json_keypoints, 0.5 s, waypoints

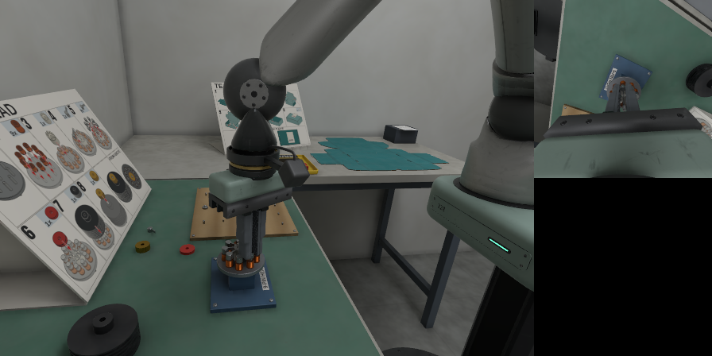R 550 100 881, 0 1 -100, 85 52 0, 9. Base. Camera 588 476 1133, -14 -93 -35, -99 14 4
{"arm": {"points": [550.2, 99.8, 1000.6, 537.9, 92.9, 880.6, 562.8, 108.0, 880.7]}, "base": [0.0, 0.0, 0.000]}

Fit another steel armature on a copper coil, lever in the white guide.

{"arm": {"points": [550.2, 99.8, 1000.8, 531.5, 89.1, 880.7, 569.2, 112.0, 880.9]}, "base": [0.0, 0.6, 0.000]}
